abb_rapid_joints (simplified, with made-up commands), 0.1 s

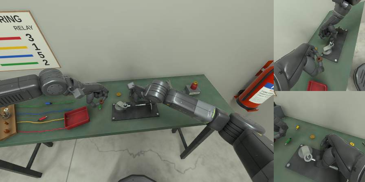R joints 57 24 -68 102 -142 62 -107, 487 54 909, -7 47 -88, 99 15 0, 23, tips 16 21 107, 16 73 108, 6 44 74, -10 40 66, -22 39 60. L joints 94 66 -101 120 79 -42 27, 427 181 962, -8 -17 -98, -83 56 -3, 8, tips 18 -30 107, 18 -62 109, 6 -45 62, -10 -43 56, -22 -41 51. Torso joints 311. Head 2 45. Camera 87 5 1404, 69 2 -72, 3 -100 0
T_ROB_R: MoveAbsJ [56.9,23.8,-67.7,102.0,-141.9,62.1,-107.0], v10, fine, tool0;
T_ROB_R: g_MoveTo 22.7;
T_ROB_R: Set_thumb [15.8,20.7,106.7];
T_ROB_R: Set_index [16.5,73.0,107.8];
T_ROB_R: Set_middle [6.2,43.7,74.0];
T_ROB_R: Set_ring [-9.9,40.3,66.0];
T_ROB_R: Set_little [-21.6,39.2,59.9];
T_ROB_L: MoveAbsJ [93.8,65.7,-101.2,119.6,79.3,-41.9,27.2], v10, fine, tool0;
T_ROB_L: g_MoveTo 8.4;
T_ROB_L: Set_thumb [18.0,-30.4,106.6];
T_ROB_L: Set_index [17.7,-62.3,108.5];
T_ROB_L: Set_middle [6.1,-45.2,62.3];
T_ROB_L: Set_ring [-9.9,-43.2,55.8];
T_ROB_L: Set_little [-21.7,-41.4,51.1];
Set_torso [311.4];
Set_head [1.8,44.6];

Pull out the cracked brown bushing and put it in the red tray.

T_ROB_R: MoveAbsJ [56.5,24.1,-67.8,102.1,-142.7,61.6,-106.9], v30, fine, tool0;
T_ROB_R: g_MoveTo 24.0;
T_ROB_R: Set_thumb [12.6,19.9,106.8];
T_ROB_R: Set_index [16.1,73.0,107.7];
T_ROB_R: Set_middle [6.0,43.7,73.3];
T_ROB_R: Set_ring [-10.0,40.3,66.1];
T_ROB_R: Set_little [-21.4,39.3,60.0];
T_ROB_L: MoveAbsJ [93.9,73.0,-101.5,121.6,78.9,-43.5,15.4], v300, fine, tool0;
T_ROB_L: g_MoveTo 0.0;
T_ROB_L: Set_thumb [18.5,-40.4,101.9];
T_ROB_L: Set_index [19.6,-51.5,102.8];
T_ROB_L: Set_middle [6.1,-45.2,62.2];
T_ROB_L: Set_ring [-10.0,-43.5,55.5];
T_ROB_L: Set_little [-21.1,-40.5,51.9];
Set_head [1.7,44.6];
